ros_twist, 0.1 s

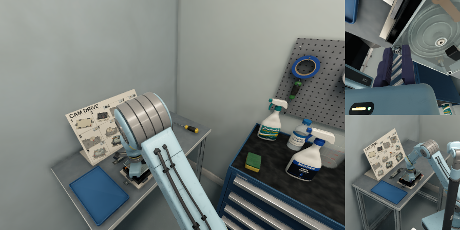R 527 122 73, 0 0 -100, 95 -30 0, 17. Base. Camera 23 152 682, 79 -31 -53, -37 -93 0

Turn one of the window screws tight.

twist: {linear: {x: -0.003, y: 0.009, z: -0.002}, angular: {x: 0.00, y: 0.01, z: 2.06}}
gripper: {position: 0.017}
cmd_vel: {linear: {x: 0.000, y: 0.000}, angular: {z: 0.00}}
